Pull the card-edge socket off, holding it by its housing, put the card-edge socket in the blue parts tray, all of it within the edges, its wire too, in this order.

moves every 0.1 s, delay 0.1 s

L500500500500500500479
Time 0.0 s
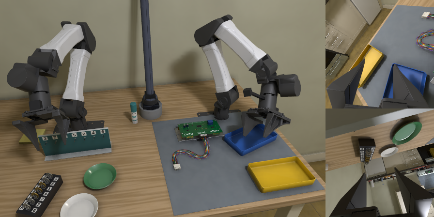C535 R420636380525570433596492527075 L579639404483567428441551562075

L496501500501502499500
L491503500503506497500
L484504500505510493500
L478504500507514491500
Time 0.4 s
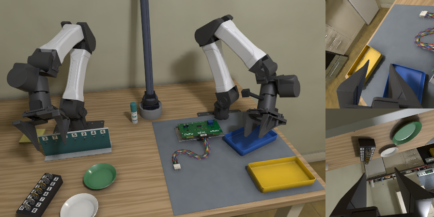C535 R420636380525570433596492527075 L577640404481569430445551566054

L477504501507516489500
L478504502506516488500
L478504504506516488500
L478504505506517488500
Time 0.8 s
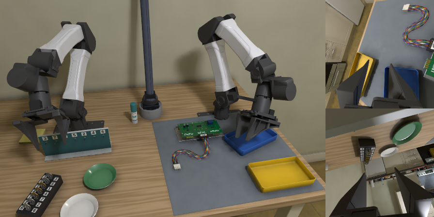C535 R420636380525570433596492527075 L568642404478578441466551579054

L479503506505518488500
L482503507505517488500
L483502508505517488500
L483501508505517487500
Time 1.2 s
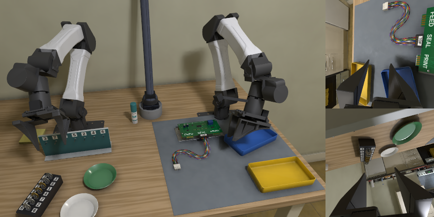C535 R420636380525570433596492527075 L560644406479585451493549587054

L484501508504517487500
L486501509504517487500
L487501510503518487500
L487500511502518487500
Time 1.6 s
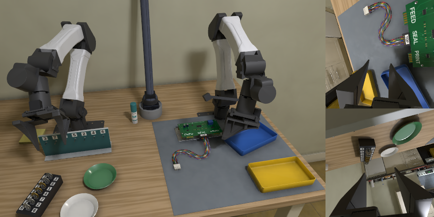C535 R420636380525570433596492527075 L554645409483590459520543588054

L488500511502517488500
L489499510501517487500
L490498509500517487500
L490498509500518487500
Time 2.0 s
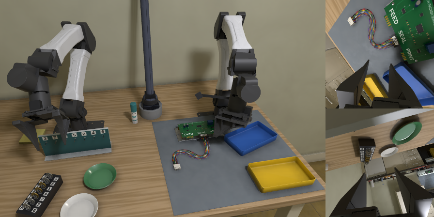C535 R420636380525570433596492527075 L548645413490593464545537581054

L491498509500518487500
L492497508500517487500
L493497508499517487500
L494496508498517487500
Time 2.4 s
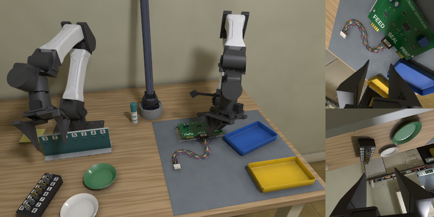C535 R420636380525570433596492527075 L545645416497594465568528568054

L494496509498518487500
L494496509497518488500
L493496508497517488500
L494495506496517488500
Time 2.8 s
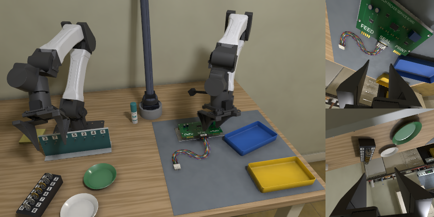C535 R420636380525570433596492527075 L542645419504593463585517550054

L494495505495518488500
L495498505495517488500
L495502505495515490500
L496507504496512491500
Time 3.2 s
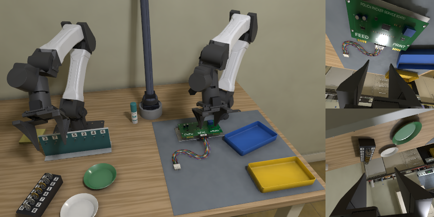C535 R420636380525570433596492527075 L539644421508589456595506530054

L499509503498508494500
L500506502
hold
hold
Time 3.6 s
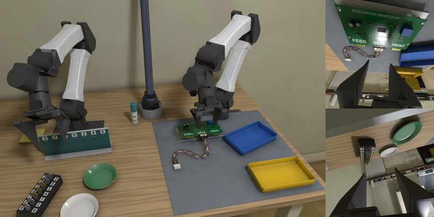C535 R420636380525570433596492527075 L538645422510588453598501522054

L500504500499501499500
L499513499498499499500
L497523498496496500500
L496529497496496501500
L497530497497497501500
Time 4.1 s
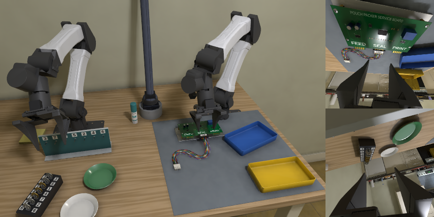C535 R420636380525570433596492527075 L537649422511587451597501524054

L499526497498498500500
L500521498
L500513499
hold
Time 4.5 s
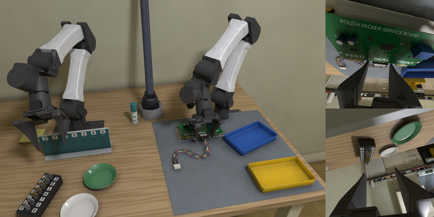C535 R420636380525570433596492527075 L537659422511586449596503526054

hold
hold
L501503500500500500460
L501503500500500500460
L500503501500500500460
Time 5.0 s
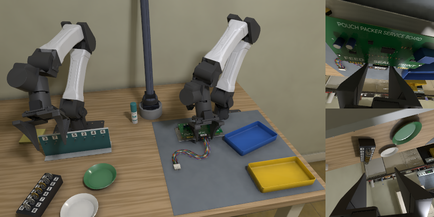C535 R420636380525570433596492527075 L537660421511585449596503527047

L500503501500500500490
L499500495497499500490
L497494485493498501490
L496487475487496502500
L493480464481494503500
L491472453475491504500
L491464442469489505500
L490455432463487506500
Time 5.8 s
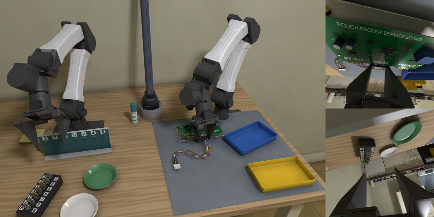C535 R420636380525570433596492527075 L537659421513585449596503528033

L490446423457485507500
L489437415453483509500
L489429412451481510500
L493444445467487509500
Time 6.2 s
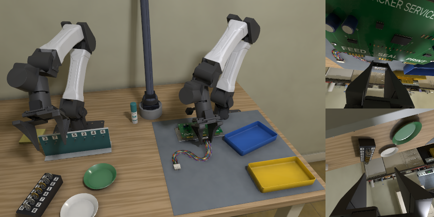C535 R420636380525570433596492527075 L538654410517573434593509535033

L499470474
hold
hold
hold
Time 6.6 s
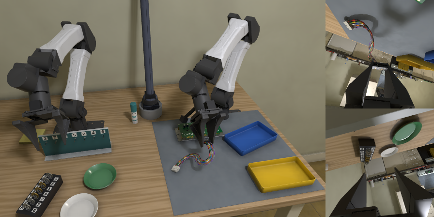C535 R420636380525570433596492527075 L536642397520555419589525539033

hold
hold
hold
hold
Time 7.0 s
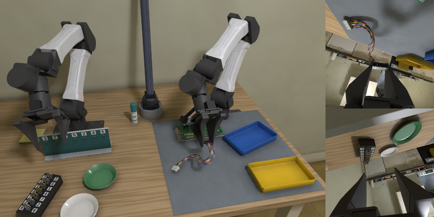C535 R420636380525570433596492527075 L536642397521555419589525539033

hold
hold
hold
hold
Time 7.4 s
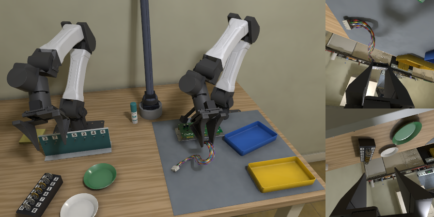C535 R420636380525570433596492527075 L536642397521555419589525539033

hold
L503484496499499500500
L507474499503499500500
L510461504507499501500
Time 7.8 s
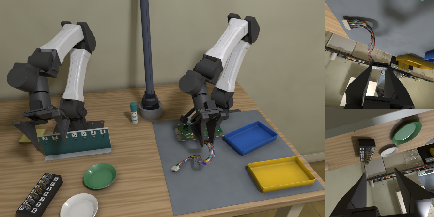C535 R420636380525570433596492527075 L536641397521555419589524540033

L514454510509500501500
L519451516511500501500
L524453521512501501500
L528456526511501500500
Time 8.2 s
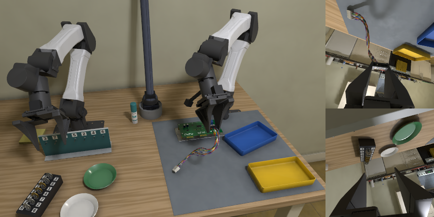C535 R420636380525570433596492527075 L541626400521565427589519542033

L532458530510500500500
L535464532509500500500
L537469531507500501500
L539478532506501501500
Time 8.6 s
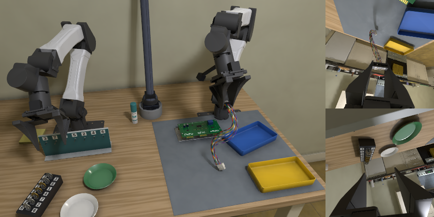C535 R420636380525570433596492527075 L553611410521575437589513544033

L539485533505501501500
L538490533504500500500
L532493530502500500500
L525495523501500501500
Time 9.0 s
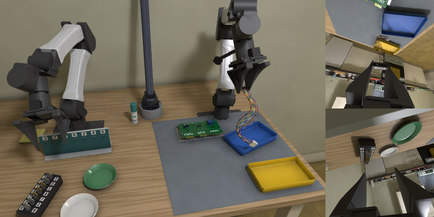C535 R420636380525570433596492527075 L568606422520580443589509544033

L517495516
L509496510
hold
hold
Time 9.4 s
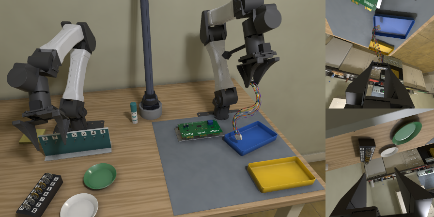C535 R420636380525570433596492527075 L576605428519581445589509544033

hold
hold
hold
hold
